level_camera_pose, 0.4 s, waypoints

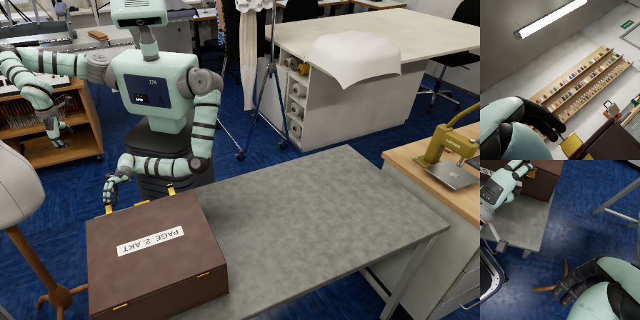R -645 611 952, 11 79 61, -14 62 -77, 34, tips 12 16 104, 18 63 105, 3 63 105. L -469 763 767, 0 54 -84, -2 84 54, 50, tips 13 -8 104, 18 -71 105, 3 -70 105. Base. Camera 935, -1 61 80, 100 2 0
R339653488511579561486562423034t500500500i500500500m500500500 L383691442500554416498584554050t500500500i500500500m500500500 B500500500

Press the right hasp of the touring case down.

L381691441499556417499583556050
